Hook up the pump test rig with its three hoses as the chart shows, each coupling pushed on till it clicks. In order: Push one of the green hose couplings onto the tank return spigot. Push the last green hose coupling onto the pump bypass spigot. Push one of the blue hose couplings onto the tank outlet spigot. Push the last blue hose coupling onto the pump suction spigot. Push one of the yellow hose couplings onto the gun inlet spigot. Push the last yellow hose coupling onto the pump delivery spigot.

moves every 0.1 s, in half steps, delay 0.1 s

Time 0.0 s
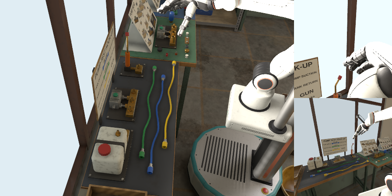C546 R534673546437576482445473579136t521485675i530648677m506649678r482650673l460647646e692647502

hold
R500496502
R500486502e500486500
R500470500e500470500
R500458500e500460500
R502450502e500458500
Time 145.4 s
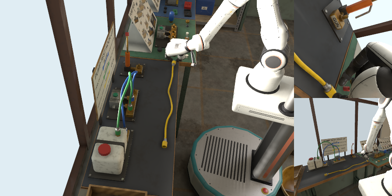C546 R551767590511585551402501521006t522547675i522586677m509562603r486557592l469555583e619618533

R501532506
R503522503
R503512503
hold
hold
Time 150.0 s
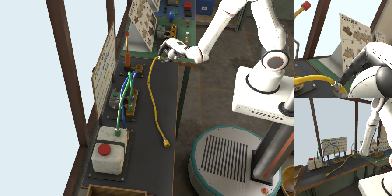C546 R530754580452584523470459586006t522548676i523586678m510564589r486561580l469559572e612620528

R492496491481512525500
R492496491479512525500
R492496491478512523500
R492498491478512523500
R490498490479512525500
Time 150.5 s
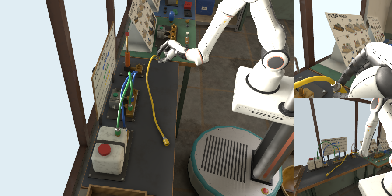C546 R525753577434574513490474596006t522548676i523586678m510564589r486561580l469559572e610621528

R490498490479512525500
R492498490478512523500
R490498490478512523500
R490498490480514523500
R490498490482514522500
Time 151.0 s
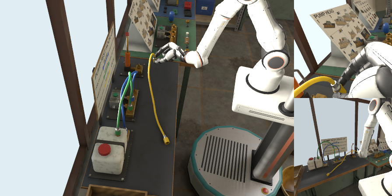C546 R522753574421561509505491599006t522548676i523586678m510564589r486561580l469559572e606623527

R492498491485510517500
R495498495488508513500
R498498498493504508500
R500498498497502503500
hold
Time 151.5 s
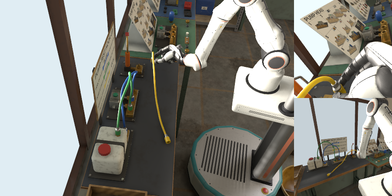C546 R520752573416553510512501599006t522548676i523586678m510564589r486561580l469559572e604625526

R502498500
hold
hold
R498498500t506526491
R492500502
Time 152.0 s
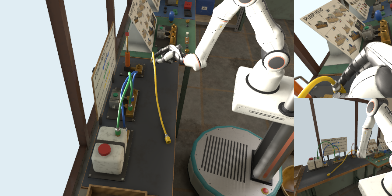C546 R519752573416553510512501599006t522548676i523586678m510564589r486561580l469559572e604625526

R476502501498502500500
R462502502
R451500502498502498500
R449502503
R449502503498502498500
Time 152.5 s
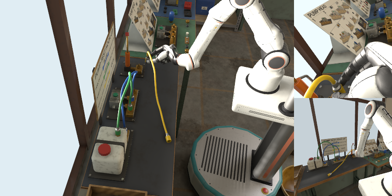C546 R508753573416553510513502599006t523548676i523585678m510564589r486561580l469559572e600628525

R458506503
R468508503498500498500
R478510503498500500500
R490512500
R496516501
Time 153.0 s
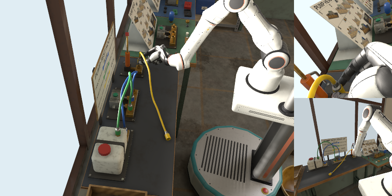C546 R500756574416554510514504599006t523548676i523585678m510564589r486561580l469559572e596632525

R502518500
R502518502
R502516500
R502516500
R502512500
